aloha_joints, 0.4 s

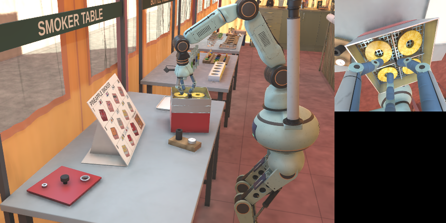R joints -17 18 99 -13 64 144, 433 89 218, -10 -19 -98, -50 -84 21, 36, tips 0 -26 147, 22 13 147, -22 13 147. Torso joints 270. Base. Camera 149 1821 785, 20 -91 -37, -97 -22 2
[-0.289, 0.322, 1.732, -0.220, 1.109, 2.506, 0.25, 0.000, -0.026, 0.147, 0.022, 0.013, 0.147, -0.022, 0.013, 0.147, 0.270, 0.000, 0.000, 0.000]

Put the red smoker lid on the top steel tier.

[-0.212, 0.210, 1.833, -0.057, 0.958, 2.316, 0.44, 0.000, -0.039, 0.147, 0.034, 0.020, 0.147, -0.034, 0.020, 0.146, 0.270, 0.000, 0.000, 0.000]
